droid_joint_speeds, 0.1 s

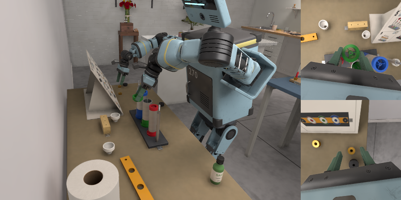R joints 101 85 -107 98 -92 55 -1, 427 -531 934, 29 7 -96, 23 -97 0, 55. L joints 131 27 -114 118 82 -61 76, 455 65 1093, 42 -13 -90, -30 -96 0, 50. Torso joints 498. Base. Camera 706 910 1513, -31 -84 -45, -94 33 4

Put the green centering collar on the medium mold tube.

[0.00, -0.01, 0.00, 0.00, -0.01, 0.01, 0.02, 0.50, 0.12, -0.09, 0.16, 0.32, 0.05, -0.15, 0.39, 0.59, 0.000, 0.000, 0.000, 0.00]
